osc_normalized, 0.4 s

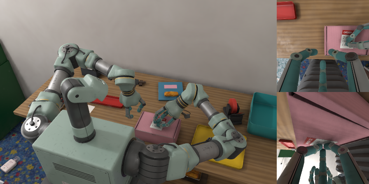R 435 -107 89, -30 63 -72, -94 -6 34, 5, tips 0 -9 146, 9 6 146, -10 5 147. L 402 5 160, 21 0 -98, 49 -86 10, 35, tips 0 26 146, 22 -13 147, -22 -13 147. Base. Camera -406 -382 1017, 71 31 -64, 36 -93 -5

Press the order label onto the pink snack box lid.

[-0.057, -0.266, 0.308, 0.000, 0.000, 0.000, 0.29, 0.000, -0.145, -0.007, 0.134, 0.079, -0.001, -0.133, 0.077, -0.004, -0.001, 0.160, 0.124, 0.000, 0.000, 0.000, 0.01, 0.000, 0.069, 0.000, 0.063, -0.034, 0.000, -0.056, -0.033, 0.000, 0.000, 0.000, 0.000]
